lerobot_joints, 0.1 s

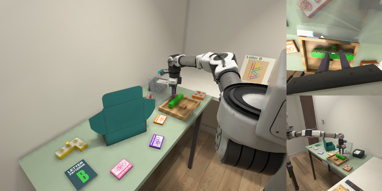R joints 72 98 -116 52 -69 78 136, 676 -515 82, -5 -2 -100, 34 -94 0, 30. Torso joints 663. Base. Camera 255 317 599, 55 -67 -50, -78 -62 -2
{"j1.pos": 71.8, "j2.pos": 98.4, "j3.pos": -116.0, "j4.pos": 51.6, "j5.pos": -69.1, "j6.pos": 77.6, "j7.pos": 135.6, "grip.pos": 27, "t1.pos": 662.9, "forward.pos": 0.0, "left.pos": 0.0, "turn_left.pos": 0.0}

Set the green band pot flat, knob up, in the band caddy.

{"j1.pos": 69.6, "j2.pos": 97.9, "j3.pos": -117.3, "j4.pos": 48.4, "j5.pos": -68.2, "j6.pos": 78.8, "j7.pos": 147.6, "grip.pos": 27, "t1.pos": 662.9, "forward.pos": -0.1, "left.pos": -0.3, "turn_left.pos": 0.0}
